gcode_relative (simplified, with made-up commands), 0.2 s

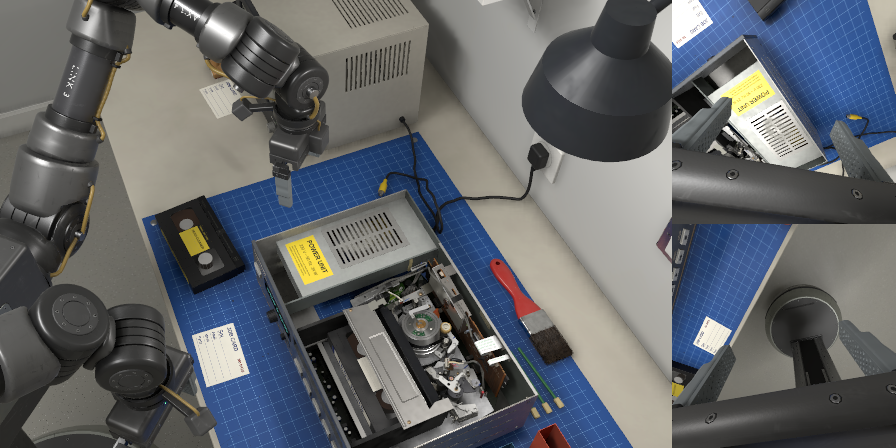R 383 56 253, 0 0 -100, 0 -100 0, 110. L 368 515 245, 0 0 -100, 0 100 0, 105. Camera 725 -225 1184, -23 56 -79, 93 37 0

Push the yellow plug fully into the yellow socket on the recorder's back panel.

T2 G91 G1 X19.3 Y13.0 Z-8.4 A0.0 B0.0 C-5.3 S71.0
